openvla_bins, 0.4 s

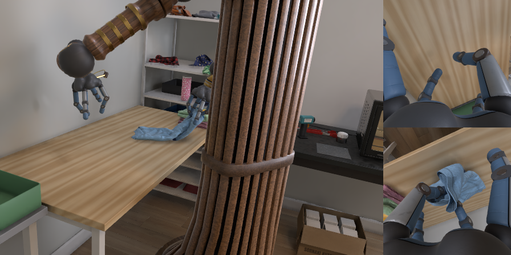R 11 -65 1821, -43 86 27, -90 -39 -19, 1, tips 0 -9 175, 115 0 177, 0 12 175, -116 0 177. L -446 -75 1526, 17 93 32, 98 -18 0, 44, tips 0 32 179, 146 0 157, 0 -32 179, -145 0 159. Base. Camera 1427, 9 -94 -32

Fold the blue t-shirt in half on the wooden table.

113 115 123 129 132 118 0 128 128 128 128 128 128 128 128 128 128 128 128 128 128 128 128 128 128 58 128 128 128 128 128 128 128 128 128 128 128 128 128 128 128
